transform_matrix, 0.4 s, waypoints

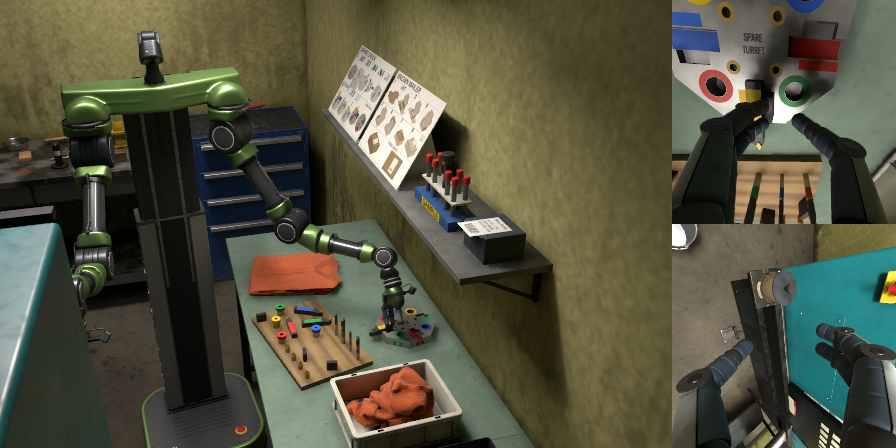R 779 -341 327, 67 -7 -74, 74 -7 67, 70, tips 0 -44 146, 12 43 147, -12 43 147. L 512 630 73, -1 0 -100, 100 3 -1, 25, tips 0 17 146, 12 -25 151, -12 -25 151. Base. Camera 2133 -182 1386, -83 31 -46, 36 93 -1
right matrix: 0.098 0.736 0.670 0.779 0.995 -0.067 -0.072 -0.341 -0.008 0.674 -0.739 0.327; gripper: 0.070; thumb: 0.000 -0.044 0.146; index: 0.012 0.043 0.147; middle: -0.012 0.043 0.147
left matrix: -0.033 0.999 -0.010 0.512 0.999 0.032 -0.002 0.630 -0.001 -0.010 -1.000 0.073; gripper: 0.025; thumb: 0.000 0.017 0.146; index: 0.012 -0.025 0.151; middle: -0.012 -0.025 0.151
base: 0.000 0.000 0.000

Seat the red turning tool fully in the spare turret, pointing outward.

right matrix: 0.098 0.735 0.671 0.777 0.995 -0.067 -0.072 -0.341 -0.008 0.675 -0.738 0.329; thumb: 0.000 -0.045 0.146; index: 0.012 0.044 0.147; middle: -0.012 0.044 0.147
left matrix: -0.033 0.999 -0.001 0.510 0.999 0.033 -0.002 0.630 -0.002 -0.001 -1.000 0.076; gripper: 0.018; index: 0.012 -0.017 0.147; middle: -0.012 -0.018 0.147
base: 0.000 0.000 0.001
